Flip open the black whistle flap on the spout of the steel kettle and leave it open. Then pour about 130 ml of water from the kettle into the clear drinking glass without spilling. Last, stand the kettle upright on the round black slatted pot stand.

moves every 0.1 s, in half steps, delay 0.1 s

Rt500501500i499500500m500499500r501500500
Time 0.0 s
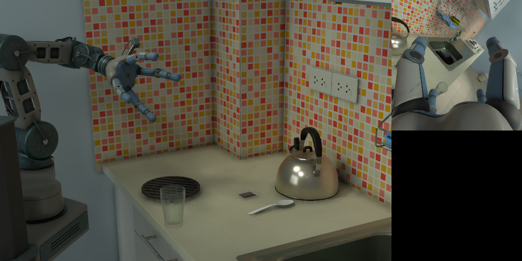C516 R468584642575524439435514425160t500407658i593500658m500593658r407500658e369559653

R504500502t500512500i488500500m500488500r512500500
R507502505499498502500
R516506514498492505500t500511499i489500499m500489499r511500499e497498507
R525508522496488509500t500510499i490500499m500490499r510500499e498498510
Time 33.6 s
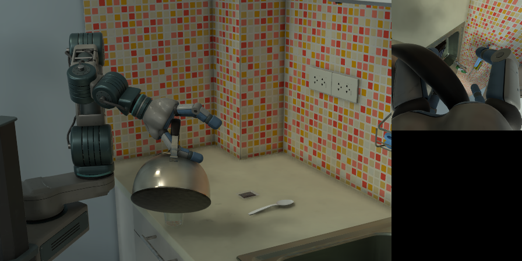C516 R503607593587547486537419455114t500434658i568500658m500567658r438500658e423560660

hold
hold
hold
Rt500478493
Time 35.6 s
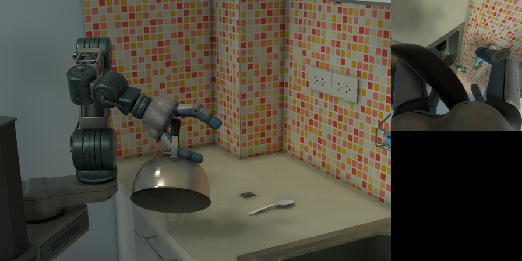C516 R503607593587547486537419454112t500435658i568500658m500567658r438500658e428564660

R500498480515500506500
R499496478519500506500t500477493
R499492471519500506500
R501488468518500508500
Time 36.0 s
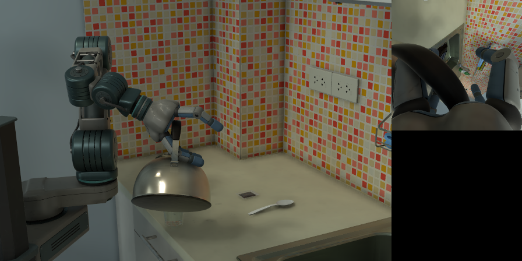C516 R504608589587549492538426445112t500435658i568500658m500567658r438500658e428562652

R501484468519500506500
R501484468521500507500
R500484470521500507500
R499482471521500507500
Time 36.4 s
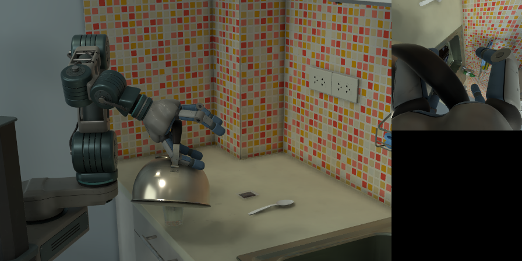C516 R504606583586552500539436434113t500435658i568500658m500567658r438500658e429559639

R500480476522500505500
R503478479524500506500
R504480486519500506500
R501482494515500506500e482504466
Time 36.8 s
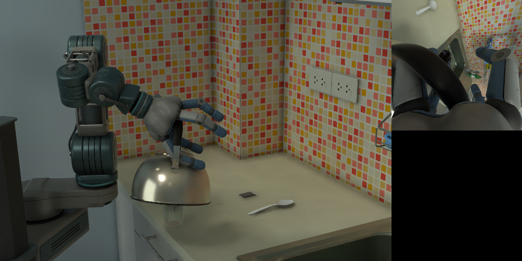C516 R505602577585553509540449424113t500435658i568500658m500567658r438500658e429558626

R496486498513500506500e469508471
R491486496515500505500e463508471
R495484507517500505500e477504479
R507484525515502505500t500477493e487502494
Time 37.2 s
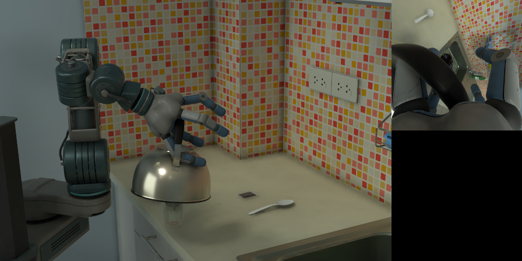C516 R505599576584552514540458418113t500435658i568500658m500567658r438500658e425559620

R515490540513504506500e482506516
R517490551511506505500r464500488e474510534
R520492568507508505500r464500488e470516553
R526494581505508504500r464500487
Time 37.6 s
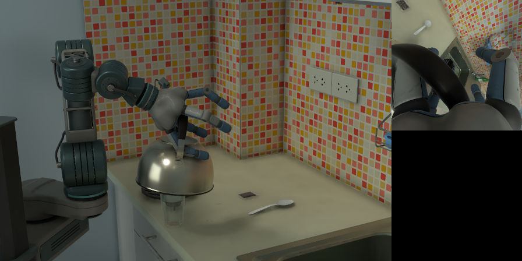C516 R508598582584552517538466414113t500435658i568500658m500567658r438500658e421561623

R527498588503508503500
R525498587502508505500
R522500588502510505500
R518502589502510505500r465500487
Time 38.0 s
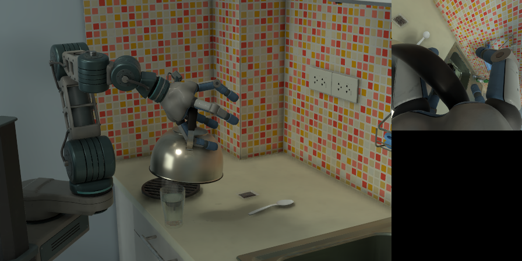C516 R514597601585551513532468411113t500434658i568500658m500567658r437500659e415565639

R509508589503510503500
R499514587503510503500
R491518586504508506500
R483522584504508506500
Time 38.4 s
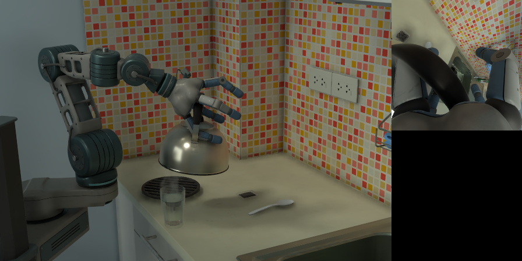C516 R517600620586551506525469409113t500434658i568500658m500567658r438500658e404568652

R473530577503508503500
R465534574503508503500
R458536567504508506500
R455536563504508506500t500478493e446496529
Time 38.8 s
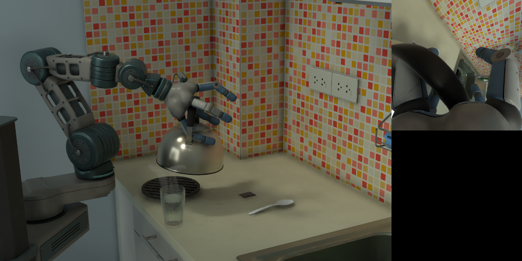C516 R513607637586550502520469407113t500434658i568500658m500567658r438500658e389571659

R455536557505506504500e460478550
R456536555505504504500e465466544
R458536551505506504500e467462516
R458538551e465466495
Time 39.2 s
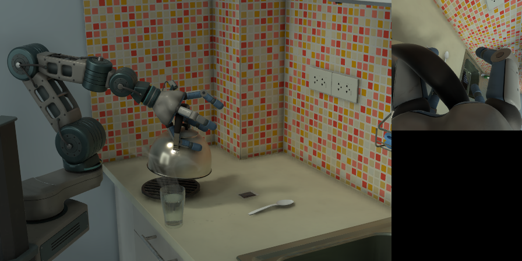C516 R504615649586550498515470406113t500434658i568500658m500567658r438500658e379568667

R463536545503504503500t500479493e481470487
R471536531502504501500e492474488
R482534516503502499500e504480495
R486532507503500499500t500478493e512486499
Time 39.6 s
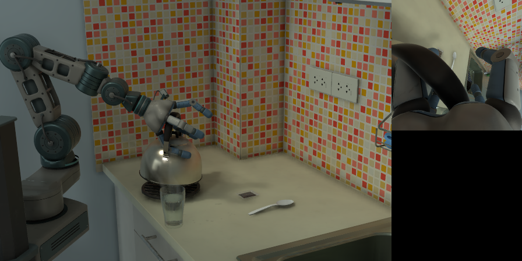C516 R496624657587549495512469406113t500435658i568500658m500567658r438500658e375561665

R489524504503500499500e509490500
R489514504502500496500
R490508502502500496500
R491504500501500498500
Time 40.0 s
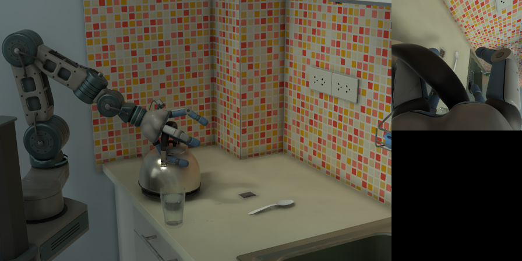C516 R494629658589546494510468406112t500435658i568500658m500567658r438500658e377558664

R490502502503500499500t500477493
R492504503502500501500
R495504502502500501500
hold
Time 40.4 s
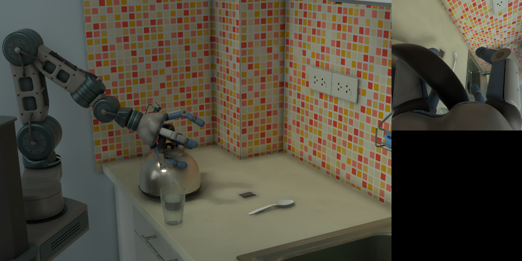C516 R492631659591541494509467406113t500435658i568500658m500567658r438500658e378558664

hold
Rt500485495i499500499m500498499r476500492
Rt500506499i489500500m500489500r503500499
R502500501t500510500m500488500r509500499
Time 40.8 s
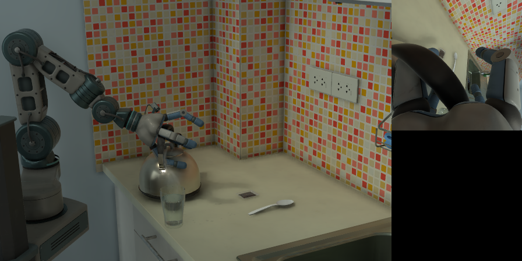C516 R492631659591541495509467406112t500436658i567500658m500566658r438500658e377558663

R502500501501500503500t500512500i488500500m500488500r511500499
R500500500500500500500t500512500i488500500m500488500r512500500
R500500500t500512500i488500500m500488500r512500500
R499500502t500512500i488500500m500488500r512500500e498502490
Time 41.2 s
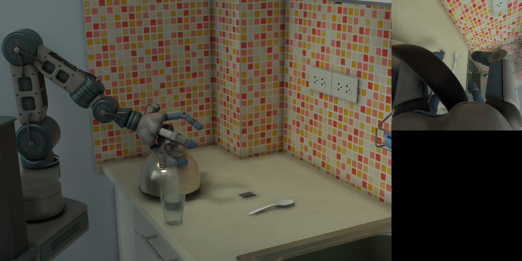C516 R492631659591541495509467406086t500449657i554500658m500553658r449500657e377558663

R497500503499500497500t500510500i488500500m500488500r505500500e496502489
R486496503497500497500t500505500i494500500m500495500r505500500e489500491
R481490503495500496500t500503500i494500500m500495500r504500500e479498493
R474488504493500495500t500505499i493500498m500493498r508500498e470500489
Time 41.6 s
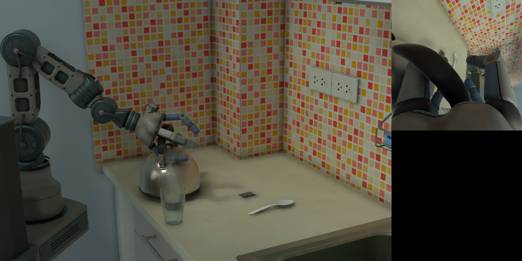C516 R491630659592540495509467406061t500460657i542500658m500541658r459500657e376558662

R467486505493500495500t500513496i481500494m500481494r519500494e464502487
R460480506493500497500t500500501i499500500m500499500r501500500e455500483
R454476506493500497500t500496501e450498476
R445476506493502497500m500509503r491500503e446500468
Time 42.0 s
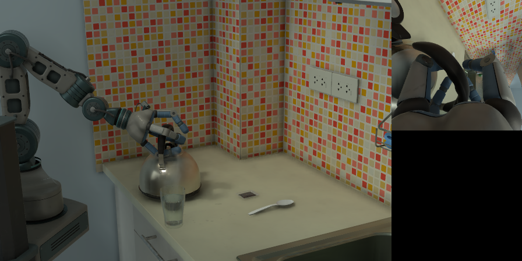C516 R484627661593536493508462408040t500469655i529500655m500528655r472500654e368558659

R440474507492502499500t500494500i508500501m500509501r491500501e445500461
R440470508493502501500t500484500i517500500m500518500r482500500e447500453
R442464507494500504500t500473500i528500500m500528500r472500500e447500446
R448456508495498511500t500465500i535500500m500535500r465500500e446502444
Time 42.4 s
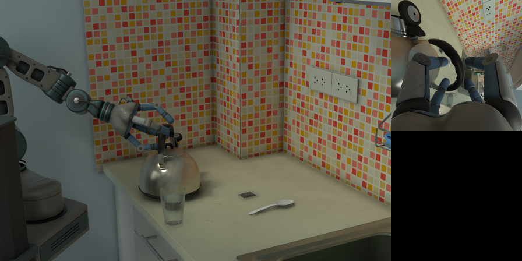C516 R473622662593535491508457410059t500461657i539500657m500539657r461500657e357558651

R457450508495498517500t500463500i537500500m500536500r461500500e448502449
R466452507496498518500t500471500i532500500m500533500r467500500
R473458508497496516500i521500499m500521499r479500499
R482470505497496512500t500493499
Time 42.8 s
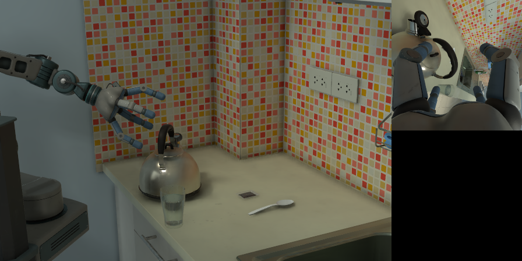C516 R462612664590544492513455412150t500414658i583500659m500583658r416500658e346559640

R490482502497498507500
R495492502
Rt500499500
hold
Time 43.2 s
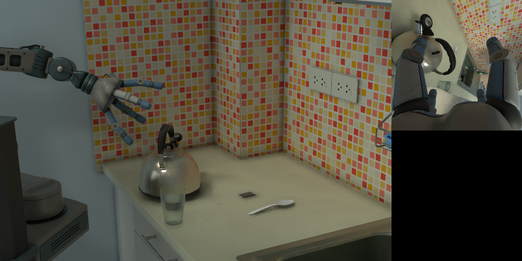C516 R459607665587549492518454413160t500407657i593500657m500593657r407500657e343559637

hold
hold
hold
hold
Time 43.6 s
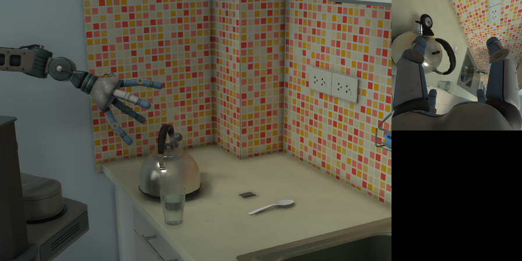C516 R459607665587549492518454413160t500406657i593500657m500593657r407500657e343559637

hold
hold
hold
hold
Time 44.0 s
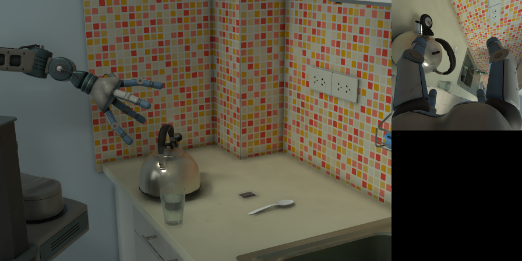C516 R459607665587549492518454413160t500406657i593500657m500593657r407500657e343559637

hold
hold
hold
hold
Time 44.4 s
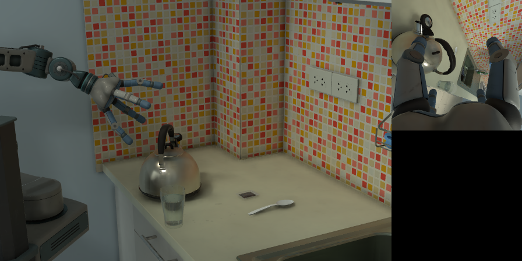C516 R459607665587549492518454413160t500406657i593500657m500593657r407500657e343559637

hold
hold
hold
hold
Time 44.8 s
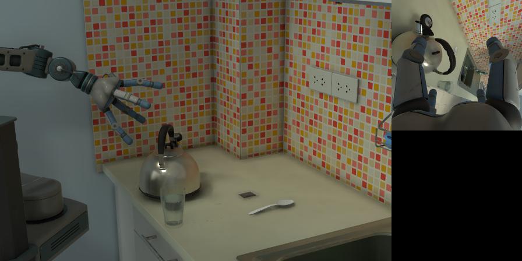C516 R459607665587549492518454413160t500406657i593500657m500593657r407500657e343559637

done
